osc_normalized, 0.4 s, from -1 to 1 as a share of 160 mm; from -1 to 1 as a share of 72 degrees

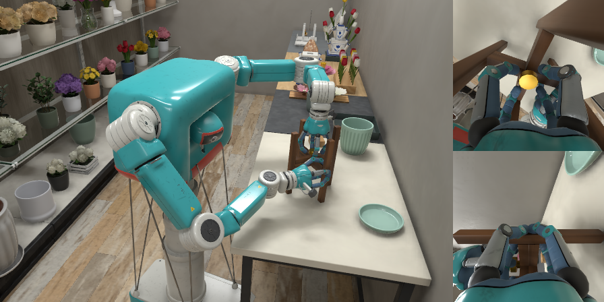R 485 130 123, 71 70 -1, -50 50 -71, 25, tips 0 -7 121, 7 0 123, 0 31 122, -31 0 122. L 422 195 159, 0 1 -100, 94 35 0, 44, tips 0 29 123, 28 0 123, 0 -28 123, -28 0 123. Base. Camera 602 -942 763, -36 80 -48, 91 41 1

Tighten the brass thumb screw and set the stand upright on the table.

[0.000, 0.000, 0.000, 0.000, 0.000, 0.000, 0.84, 0.000, 0.000, 0.000, -0.006, 0.000, 0.000, 0.000, 0.000, 0.006, 0.000, 0.000, 0.006, 0.000, 0.000, 0.022, 0.000, 0.000, 0.000, 0.27, 0.000, 0.000, 0.000, 0.000, 0.000, 0.000, 0.000, 0.000, 0.000, 0.000, 0.000, 0.000, 0.000, 0.000, 0.000]
